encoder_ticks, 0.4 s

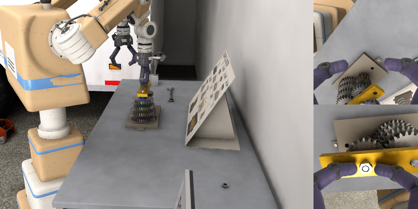R joints 128 -5 -128 97 -45 32 -36, 375 -69 133, -1 0 -100, -67 -74 0, 22, tips 0 -20 130, 0 19 131. L joints 128 6 -115 102 -62 31 16, 362 96 180, 0 -1 -100, 99 17 -1, 48, tips 0 33 130, 0 -32 130. Torso joints 485. Base. Camera -274 -1220 562, 49 79 -36, 85 -52 1
3502,1994,587,3149,1539,2409,1637,22,0,-20,130,0,19,131,3500,2113,743,3205,1345,2402,2227,48,0,33,130,0,-32,130,485,0,0,2048

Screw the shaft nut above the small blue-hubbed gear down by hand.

3508,1986,578,3149,1549,2413,1018,22,0,-20,130,0,19,131,3500,2114,743,3205,1345,2402,2227,48,0,33,130,0,-32,131,485,0,0,2048
